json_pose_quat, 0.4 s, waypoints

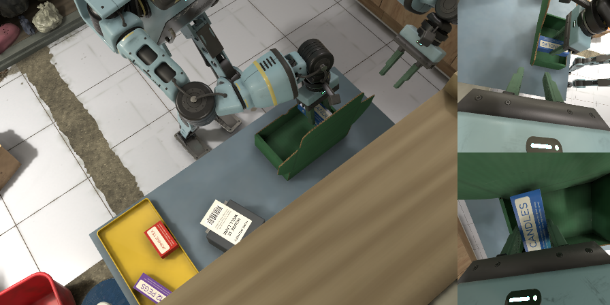R 582 18 880, 27 -3 -96, -10 -100 0, 49. L 675 164 1003, -9 -63 -77, -99 12 2, 39. Base. Camera 862 -524 1914, -33 25 -91, 69 72 -6
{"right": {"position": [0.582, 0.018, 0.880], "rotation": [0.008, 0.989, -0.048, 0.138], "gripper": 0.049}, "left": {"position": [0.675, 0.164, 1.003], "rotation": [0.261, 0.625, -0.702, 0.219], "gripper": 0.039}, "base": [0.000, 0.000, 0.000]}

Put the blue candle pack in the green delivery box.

{"right": {"position": [0.582, 0.018, 0.830], "rotation": [0.007, 0.989, -0.048, 0.137], "gripper": 0.040}, "left": {"position": [0.675, 0.164, 1.002]}}
